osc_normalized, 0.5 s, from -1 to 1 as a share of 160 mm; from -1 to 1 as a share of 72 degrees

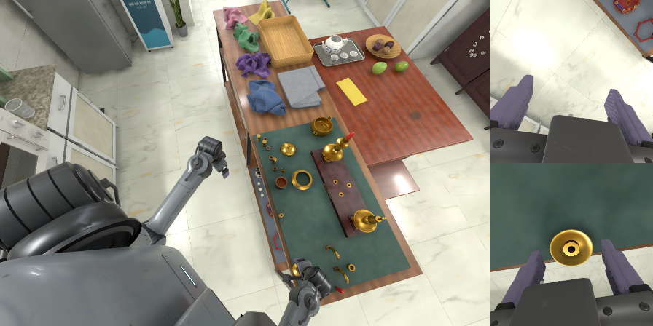R 275 -227 46, 0 0 -100, -50 -87 0, 74. L 318 337 164, 0 0 -100, 0 -100 0, 94. Base. Camera 199 40 977, 25 26 -93, 72 -70 0

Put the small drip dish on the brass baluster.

[0.002, 0.000, -0.096, 0.001, 0.001, -0.007, 0.27, 0.000, 0.000, 0.000, 0.000, 0.000, 0.000, -1.00, 0.000, 0.000, 0.000]
